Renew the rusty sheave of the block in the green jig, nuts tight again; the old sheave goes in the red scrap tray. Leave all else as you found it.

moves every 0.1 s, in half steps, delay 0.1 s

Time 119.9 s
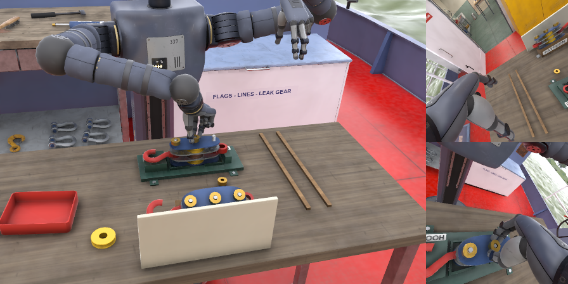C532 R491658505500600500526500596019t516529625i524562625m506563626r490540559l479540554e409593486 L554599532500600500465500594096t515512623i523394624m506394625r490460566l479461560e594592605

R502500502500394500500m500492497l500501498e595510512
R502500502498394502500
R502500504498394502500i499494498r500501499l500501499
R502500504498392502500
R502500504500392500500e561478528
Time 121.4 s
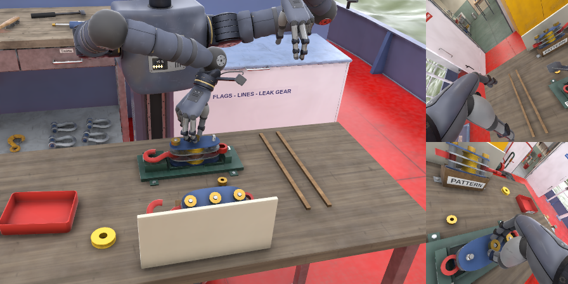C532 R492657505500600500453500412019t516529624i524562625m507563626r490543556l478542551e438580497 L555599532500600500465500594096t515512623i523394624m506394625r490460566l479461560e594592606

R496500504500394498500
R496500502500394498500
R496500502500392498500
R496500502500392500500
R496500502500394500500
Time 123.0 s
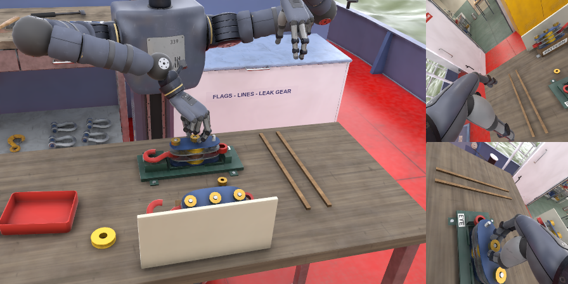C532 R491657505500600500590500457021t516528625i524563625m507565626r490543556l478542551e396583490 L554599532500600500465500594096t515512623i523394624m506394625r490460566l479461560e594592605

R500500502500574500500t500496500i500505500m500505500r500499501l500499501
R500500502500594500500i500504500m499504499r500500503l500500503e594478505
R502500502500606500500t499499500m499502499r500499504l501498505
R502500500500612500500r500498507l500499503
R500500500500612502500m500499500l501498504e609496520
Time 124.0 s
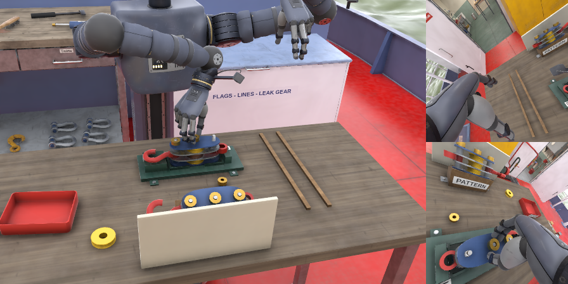C532 R491658505500600500443500418031t515524625i524570625m506570625r490540565l479539559e438581496 L554599532500600500465500594096t515512623i523394624m506394625r490460566l479461560e594592605

R500500500500612500500e519560487
R498502498500612500500
R498502498500610500500
R498500500500610500500
R500500502500612500500
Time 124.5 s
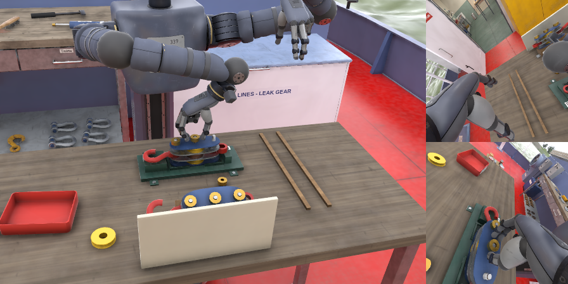C532 R491657505500600500400500507031t515524625i524570625m506570625r490540566l478539560e443592494 L554599532500600500465500594096t515512623i523394624m506394625r490460566l479461560e594592605

R498500500500612500500
R498500498500612500500
R498500498500612500500
R498500500500610500500
R498500502500610498500e407486485
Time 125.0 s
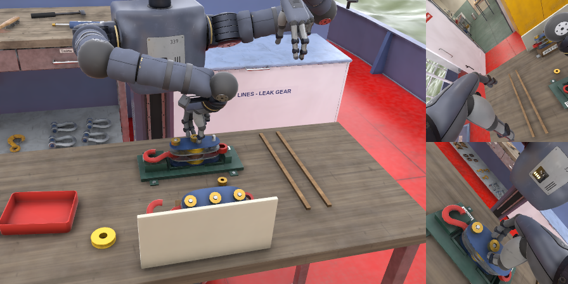C532 R491657505499600500456500590031t515524625i524570625m506570625r490540566l478539560e430595489 L554599532500600500465500594096t515512623i523394624m506394625r490460566l479461560e594592606

R498500502498612498500
R498498500498612500500
R498498500500612498500
R500500500498612498500
R500500502498604498500
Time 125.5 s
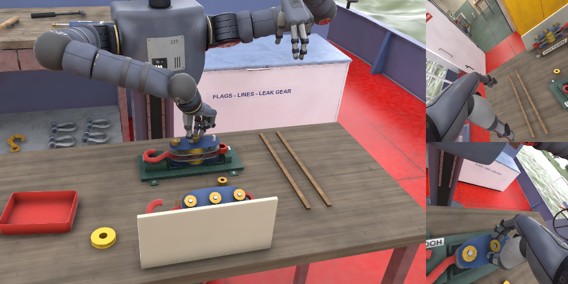C532 R491657505499600500554500584031t515524625i524570625m506569625r490540566l478539560e406589487 L554599532500600500465500594096t515512623i523394624m506394625r490460566l479461560e594592605

R500498504500564498500
R500498504500522498500
hold
R498500498500500500500
hold
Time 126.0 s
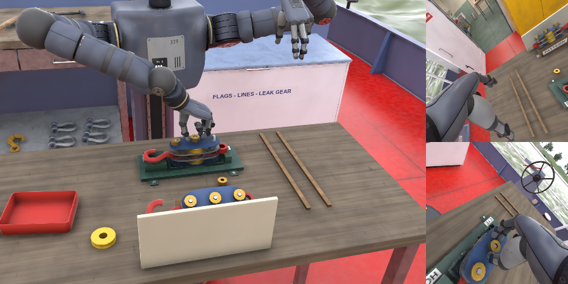C532 R491657505500600500588500548031t515524625i524570625m506569625r490540566l478539560e398579492 L554599532500600500465500594096t515512623i523394624m506394625r490460566l479461560e594592605

Rt500505500i499496500m500496500
Ri499495500m500495500
Rt500505500i500495500m500495500
Rt500501500i500495500m500495500
Ri500495500m500499500
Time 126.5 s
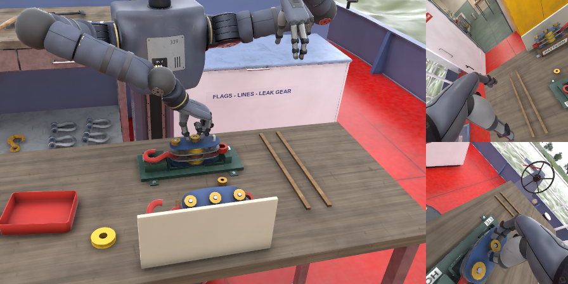C532 R491657505500600500588500548023t515528625i523565625m506566626r490540566l478539560e398579492 L554599532500600500465500594096t515512623i523394624m506394625r490460566l479461560e594592605

Rt500502499i500499499m500498499
Rt501508498i500498499m500496498r500500499l500500499
Rt501513496i499496498m500494497r500500497l501500497
R500500500500494500500t501512497
R500500500500466500500r500500497l501501497
R502500500500436500500t500510498r500500497l501501497
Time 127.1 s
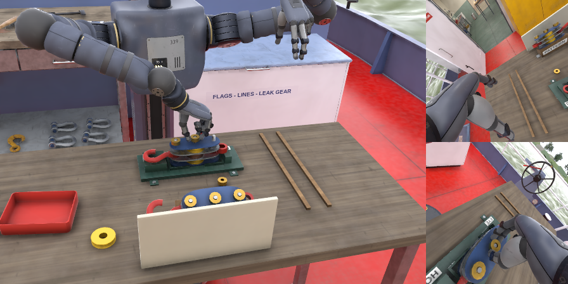C532 R491657505500600500587500550020t515529624i524563625m506564625r490540564l479539557e398580491 L554599532500600500465500594096t515512623i523394624m506394625r490460566l479461560e594592605

R502500500500412500500r500500497
R500500500500400500500t500511497i499495499r500500497l500500498
R500500502500394500500t500513497r500500497l500500498e585534491
R502500502500394500500t500514496i499494498m500493498l500500498
R502500502500394500500t500515496i499493498r500501498l500501498
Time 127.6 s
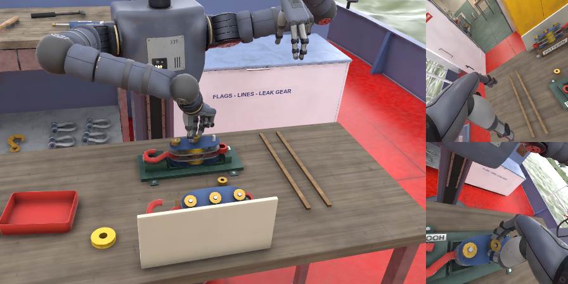C532 R491657505500600500527500596020t516529624i523563625m506564625r490540560l479540554e412593486 L554599532500600500465500594096t515512623i523394624m506394625r490460566l479461560e594592605

R502500504500394500500r500501498
R500500504500392502500l500501499
R500500504498392502500m499495498r500501499l500501499
R500500504498394502500e567486526
R500500504498394500500e558462531
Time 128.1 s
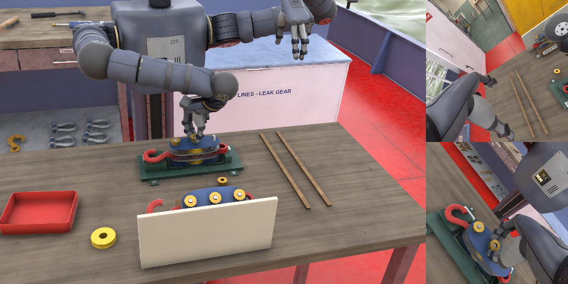C532 R491657505500600500435500576020t517528625i523563625m506563625r490541557l478541551e434596490 L554599532500600500465500594096t515512623i523394624m506394625r490460566l479461560e594592605

R500500504498392500500t498516495i499494498r499501499e544456531
R500500504498392502500e525480517
R500500504500394502500
R498500502500394500500t497515495r500501499
R498500502498392498500e489448513
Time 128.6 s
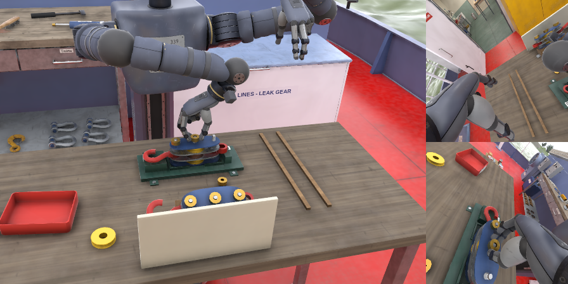C532 R491657505500600501401500489019t517530624i524564625m506562625r490542556l478542551e443590495 L555599532500600500465500594096t515512623i523394624m506394625r490460566l479461560e594592605

R498500502498392500500e483434517
R498500504498394500500t497514496i499492498
R498500502500394500500
R498500502500392500500
R496500502500392500500
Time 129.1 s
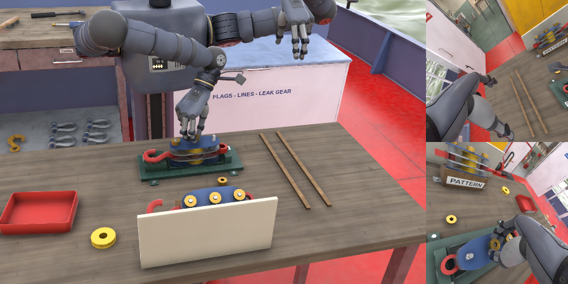C532 R491657505500600500453500412019t515530624i524564625m506563625r490543556l478542551e437579496 L555599532500600500465500594096t515512623i523394624m506394625r490460566l479461560e594592606

R496500502500392498500
R498500502500392498500
R498500502500394498500
R496500500500394500500t502513497m500493498
R496500502500396500500
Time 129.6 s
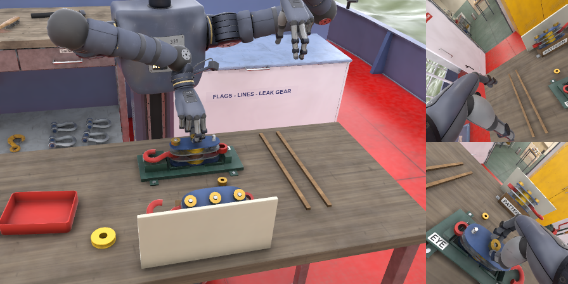C532 R491657505500600500547500412019t512530624i524563625m506564625r490543556l478542551e413579491 L554599532500600500465500594096t515512623i523394624m506394625r490460566l479461560e594592606

R498500502502402498500
R498498500502434496500
R498496500500472496500
R500494502
R500490502
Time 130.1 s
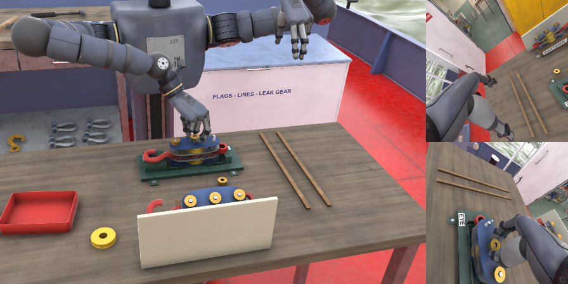C532 R491657505500600500592500460019t513530624i524564625m506564626r490543556l478542551e395584490 L554599532500600500465500594096t515512623i523394624m506394625r490460566l479461560e594592606

hold
R498496500
Rt503513496
hold
hold
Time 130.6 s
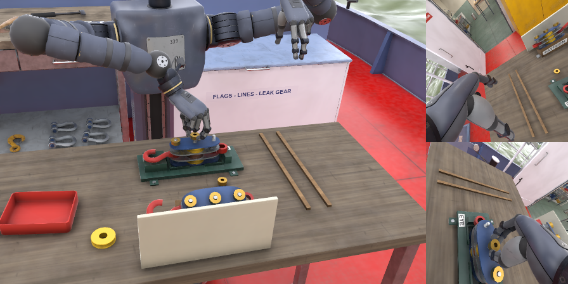C532 R491656505501600500592499461019t513530624i524563625m506564626r490543556l478542551e395583491 L554599532500600500465500594096t515512623i523394624m506394625r490460566l479461560e594592605

R500494500
R500486500e502482508
R502478492500514500500e506478508
R505474480500534500500e516478507
R510484463500560502500e538480502
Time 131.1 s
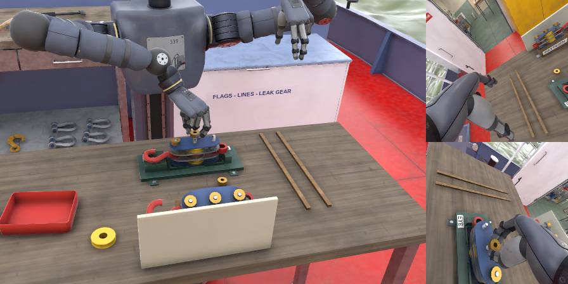C532 R491653505501600500590499457019t515530624i524563625m506563626r490543556l478542551e395580492 L554599532500600500465500594096t515512623i523394624m506394625r490460566l479461560e594592605

R515496447500582502500e562482500
R518504439500592500500e578484503
R518508439500596500500
R515518447498598500500
R511532455498598500500
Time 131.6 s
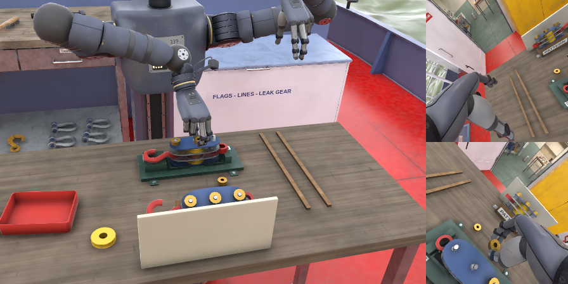C532 R495652491500600501540501408019t515530624i524563625m506563626r490543556l478542551e411576492 L554599532500600500465500594096t515512623i523394624m506394625r490460566l479461560e594592605

R508544460500598502500
R510552463500598502500
R510552467500594500500
R508552470498586500500
R503554482498560500500
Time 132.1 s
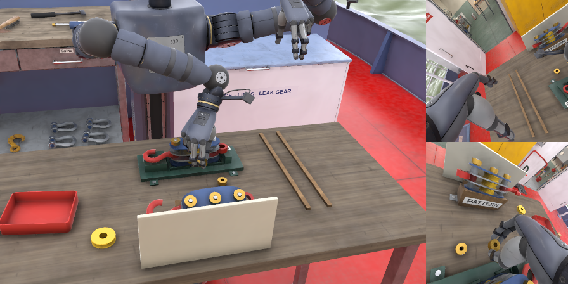C532 R498663480500600501453501412019t515530624i524563625m506563626r490543556l478542551e435585493 L554599532500600500465500594096t515512623i523394624m506394625r490460566l479461560e594592605

R500558492500528500500
R498552498
R500540500e502540492
R500522500e496530492
hold
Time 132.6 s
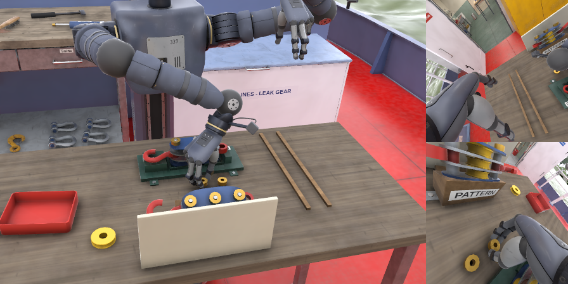C532 R498677478500600500430500428019t515530624i524563625m506563626r490543556l478542551e442597493 L554599532500600500465500594096t515512623i523394624m506394625r490460566l479461560e594592605

hold
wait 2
R500500500
R500500498
hold
Ri498491497
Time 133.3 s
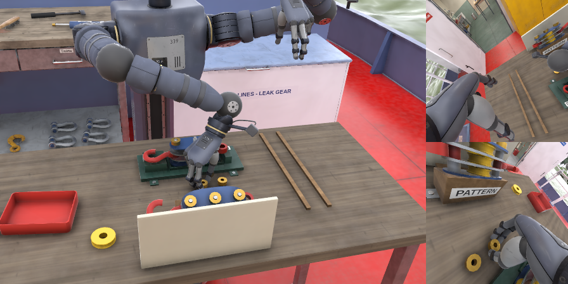C532 R498678478500600500431500428019t515530624i524563625m506563625r490543556l478542551e442599492 L554599532500600500465500594096t515512623i523394624m506394625r490460566l479461560e594592606

hold
hold
Rt501508498i499495499m500497499
Rt500502500i500499500m500499500
Rt500499500i500501500m500501500
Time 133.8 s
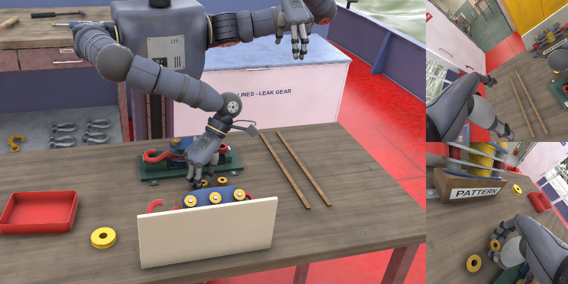C532 R498678478500600500431500428019t515529624i524564625m506563625r490543556l478542551e442599492 L554599532500600500465500594096t515512623i523394624m506394625r490460566l479461560e594592606

Rt500498500i500503500m500503500
R500502500t500497500i500504500m500504500
Rt500494500i500506500m500507500r500499501l500499501
Ri500506500m500507500r500499502
Rt501496500r500499505l501498505
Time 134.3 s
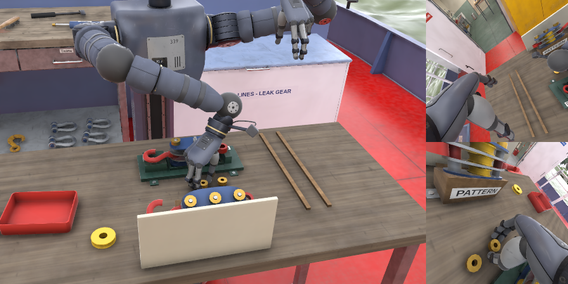C532 R498678478500600500431500428031t514524625i524569625m506569626r490542556l478541551e442599492 L554599532500600500465500594096t515512623i523394624m506394625r490460566l479461560e594592606

Rr500499504l501499504
Rm501500500r500499507l501498504
R500492500l501498503
R500474500r500499504
R498454502500510500500r500500502l500500502
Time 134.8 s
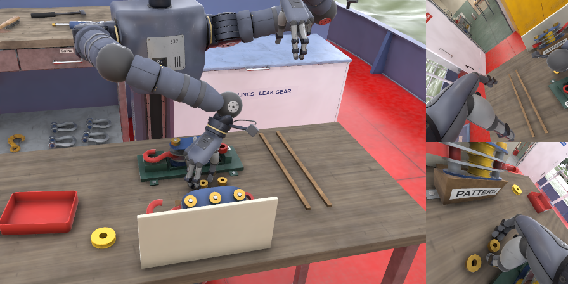C532 R498677478500600500431500428036t515521625i524572625m507572626r490540564l479538557e442599492 L554599532500600500465500594096t515512623i523394624m506394625r490460566l479461560e594592606

R494438506500532500500
R489434511500558500500
R487448515500582500500l500501501e514516503
R485462517500594502500e516524503
R483472519502598502500e514508505
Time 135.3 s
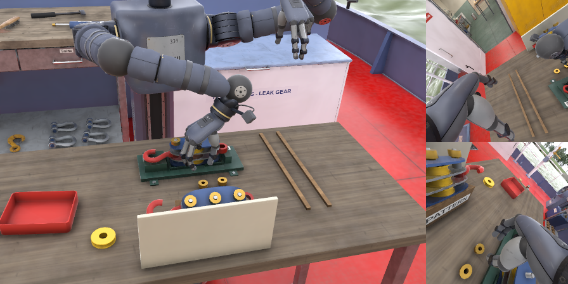C532 R496662480501600500405500469036t515521625i524572625m507572626r490540566l479539559e443596493 L554599532500600500465500594096t515512623i523394624m506394625r490460566l479461560e594592606

R485470519500600500500e506484506
R483470519500600500500e492482500
R483470519500600500500
R481474517500600500500
R479480519500600500500
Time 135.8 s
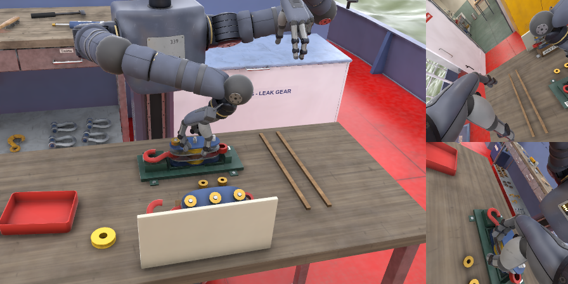C532 R492654485500600499418500557036t515521625i524572625m507572626r490540566l478539559e442594493 L554599532500600500465500594096t515512623i523394624m506394625r490460566l479461560e594592605

R477488525502600500500
R474494529502600498500e401486476
R474498529500602498500
R472500530500602500500
R472500530500600500500
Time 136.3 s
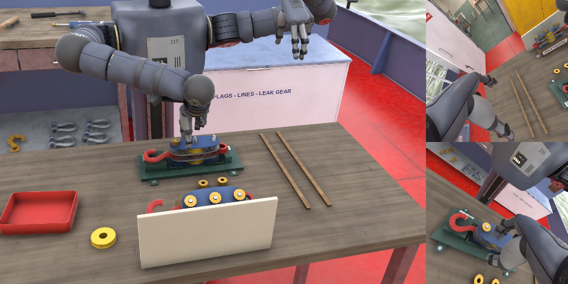C532 R486652492499600500496500600036t515521625i524572625m507572626r490540566l478539559e420592488 L554599532500600500465500594096t515512623i523394624m506394625r490460566l479461560e594592605

R472502530500600498500
R472502530500600498500
R474502531500596498500e398458532
R478502527500584498500
R485504519500562498500
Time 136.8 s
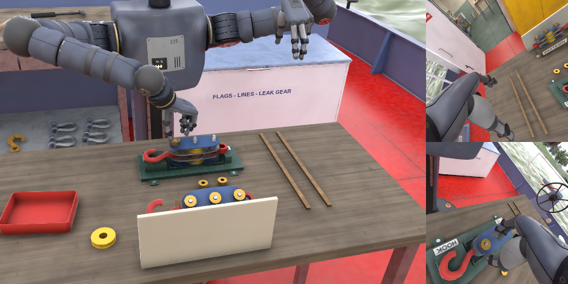C532 R479652500499600500576500565036t515521625i524572625m507572626r490540566l478539559e390584491 L554599532500600500465500594096t515512623i523394624m506394625r490460566l479461560e594592605

R493504510500532498500
hold
R500500498
hold
R500504500
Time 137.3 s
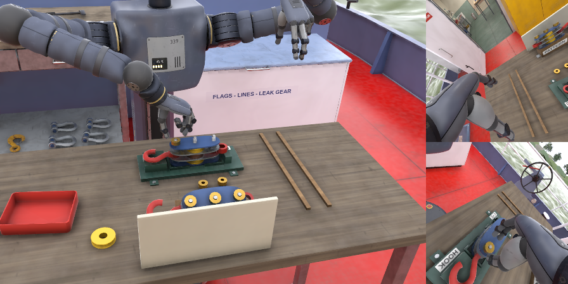C532 R477652501500600500588500548036t515521625i524572625m507572626r490540566l478539559e383579495 L554599532500600500465500594096t515512623i523394624m506394625r490460566l479461560e594592606

R500518502
R500528500
R500528500
R500522500
hold
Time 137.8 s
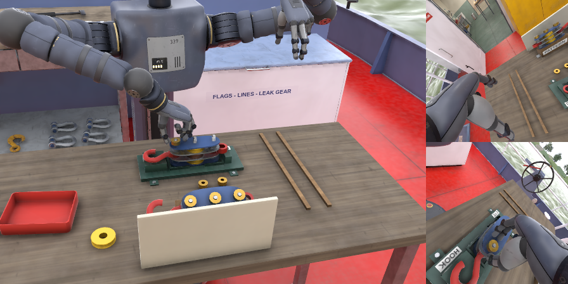C532 R477658502500600500588500548036t515521625i524572625m507572626r490540566l478539559e384580494 L554599532500600500465500594096t515512623i523394624m506394625r490460566l479461560e594592606

hold
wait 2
Rt500503500i500497500m500497500
Rt500506500i500495500m500494500
Ri500495500
Rt500505500i500495500m500494500
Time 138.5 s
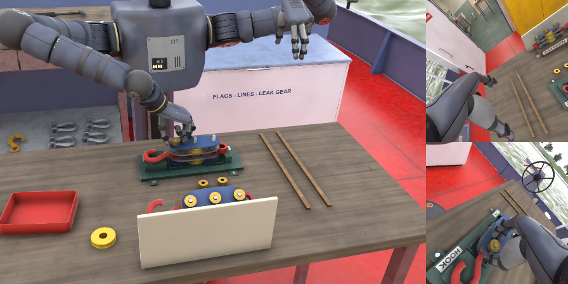C532 R477658502500600500588500548031t515524625i524570625m507569626r490540566l478539559e385581494 L554599532500600500465500594096t515512623i523394624m506394625r490460566l479461560e594592605

Rt500505500i500495500m500494500
Rt500505500i500495500m500494500
Rt500500499i500494500m500499500
Rt500505498i500498499m500496498
Rt501516495i499494497m499492496r500500498l500500498
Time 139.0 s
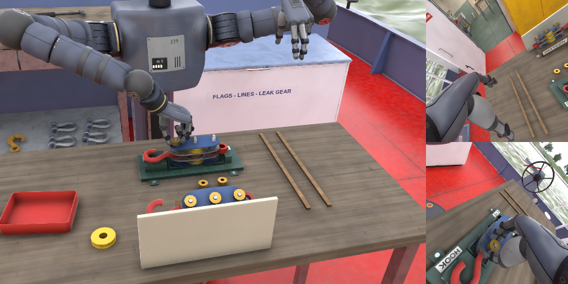C532 R478658502500600500588500548022t515527625i524563626m507564626r490540566l478539559e385581494 L554599532500600500465500594096t515512623i523394624m506394625r490460566l479461560e594592605

Rt502523493i498491496m499489495r500500497l501500497
R498500500500498500500t502521494
R500500500500474500500r500500497l501501497
R500500500500442502500r500500497
R500500500500416502500l500500498
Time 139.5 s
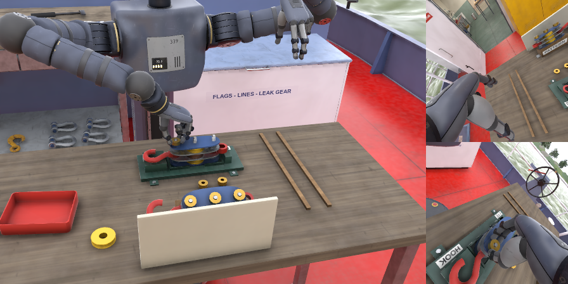C532 R477659501500600500580500559018t516530624i524563625m506563625r490540562l479540556e385583493 L554599532500600500465500594096t515512623i523394624m506394625r490460566l479461560e594592605

R500500502500400500500t500519494r500500497l500500498
R500500502500394500500
R500500502500394500500t499522492i498489497m500489495r500501497l500501498
R500500502500394500500t500524491i498488496m500487495l500501498e595510493
R500500502500394502500t500527490i498487496m500486494
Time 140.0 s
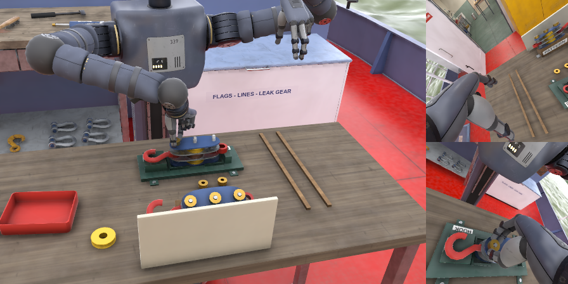C532 R478659501501600500502500600018t517530624i524563625m506562625r490541558l479540553e403593487 L554599532500600500465500594096t515512623i523394624m506394625r490460566l479461560e594592605

R500500502500394502500t500527489r499501499l500501499
R498500502500394502500
R498500502498394500500t499527489r500501499
R498500502498394500500e555482515
R500500502498394500500e547456523
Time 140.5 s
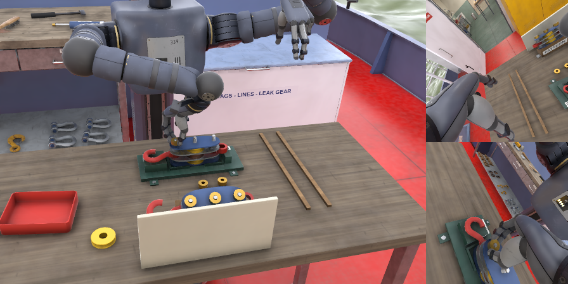C532 R478658501500600501418500557017t517530624i524562625m506562625r490542557l478542551e424594488 L554599532500600500465500594096t515512623i523394624m506394625r490460566l479461560e594592605

R500500502498394500500e537446526
R498500502498392500500e525446525
R498500502498392500500
R498500500498394500500e491468510
R498500500500394500500
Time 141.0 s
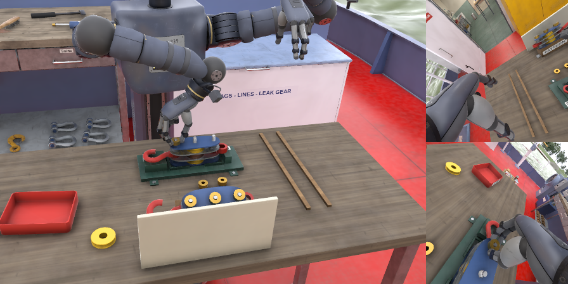C532 R478658502500600500407500464017t517531624i524562625m506562625r490542556l478542551e432582493 L555599532500600500465500594096t515512623i523394624m506394625r490460566l479461560e594592605

R498500500500394500500
R498500500500394500500
R498500500500394498500e434480496
R498500500500394498500
R498500500500394500500e401510486
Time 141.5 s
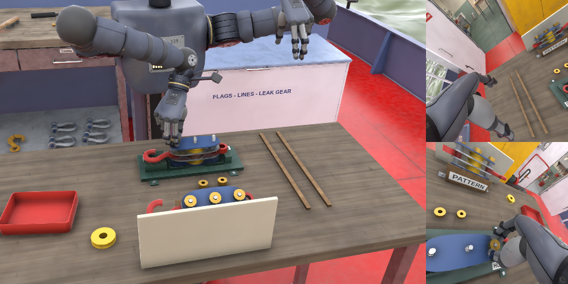C532 R478658502500600500477500403017t516531624i524562625m506562625r490542556l478542551e421577493 L554599532500600500465500594096t515512623i523394624m506394625r490460566l479461560e594592606

R498500500500394500500
R498502500500394498500
R498502500500394498500e379520509
R498500500500400500500t499526490r499501499
R498502500502408500500
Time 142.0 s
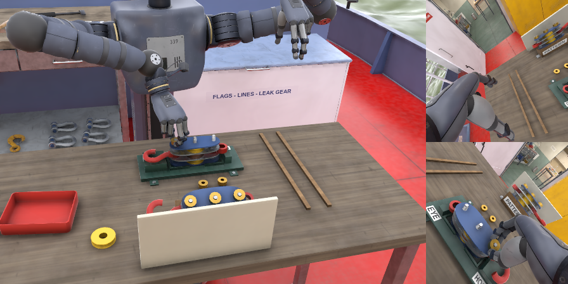C532 R477658502500600499568500426017t516531624i524562625m506563626r490542556l478542551e393581492 L554599532500600500465500594096t515512623i523394624m506394625r490460566l479461560e594592605

R500502500502428500500
R500500500502460498500
hold
Rt499524491m500487494
Rt498518494i498491497m500490496
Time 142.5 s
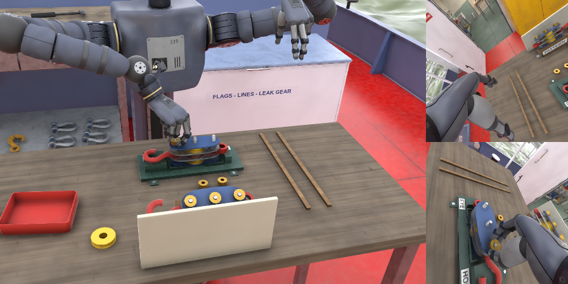C532 R477658502500600500592500461017t515530624i524562625m506563626r490543556l478542551e380583495 L554599532500600500465500594096t515512623i523394624m506394625r490460566l479461560e594592605

R500502500500502500500t499511497i499495499m500494498
R498502498500504500500t500502500i500499500m500499500
R498502498500508500500t501499500i500501500m500501500
R500502500500514500500t501498500i500502500m500502500
R500502500500530500500t500497500i500503500m500503500
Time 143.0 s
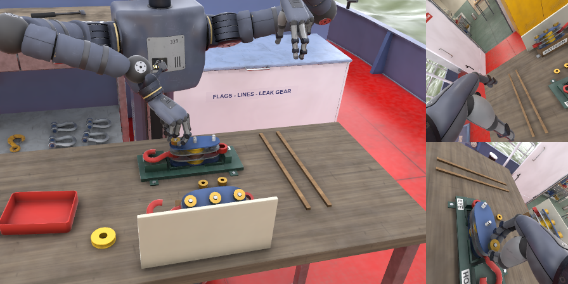C532 R477658502500600500590500457021t515528624i525564626m506564626r490543556l478542551e380584494 L554599532500600500465500594096t515512623i523394624m506394625r490460566l479461560e594592605

R500500500500556500500t500496500i500505500m500506500r500499501l500499501e543488490
R500500500500580502500i499505500r500499502l500500503
R502498502500598502500i499503500m500502499r500498506l500499503
R502500500500610500500r500499504l501497504e621478489
R502500498498612500500l501498505
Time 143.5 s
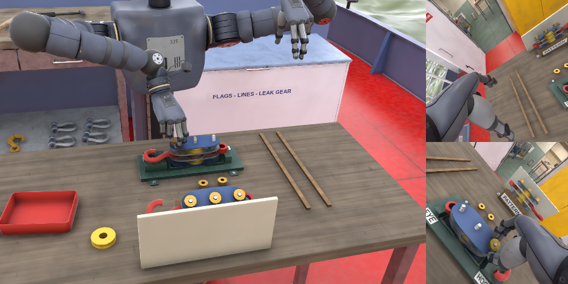C532 R477658502500600501545500411031t515524624i524570626m506570625r490541560l478541554e394581491 L554599532500600500465500594096t515512623i523394624m506394625r490460566l479461560e594592605

R500500500498612502500r501498503l500500503
R500500502500612502500r501498503l500501503e604504506
R500500502500614502500r500499503l501500502
R500500500500614502500r500501503e570512508
R500500500502612500500r500501501e557494517
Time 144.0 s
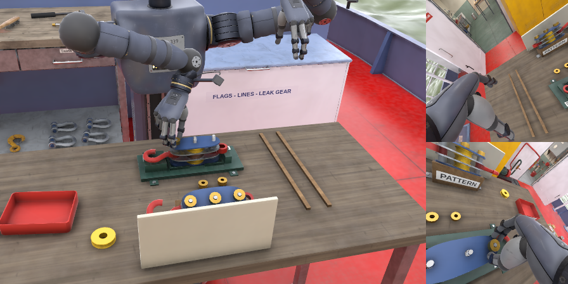C532 R477659502500600500446500416031t515524624i524570626m506569625r490539564l479539559e423581492 L554599532500600500465500594096t515512623i523394624m506394625r490460566l479461560e594592605

R500500500500612500500r500501501e541492514
R500498500500612500500
R498500500500610500500
R498502500500610500500e494518492
R498500500500612500500
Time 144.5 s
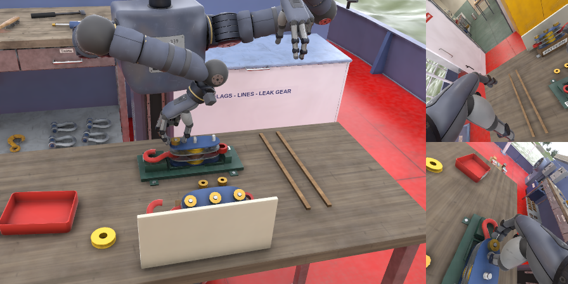C532 R477659502500600500400500503031t515524624i524570626m506569625r490540566l479539559e432582493 L554599532500600500465500594096t515512623i523394624m506394625r490460566l479461560e594592605

R500498500500612500500
R500500500500610500500
R498500500500610498500
R498500500500612498500
R498500500500612500500
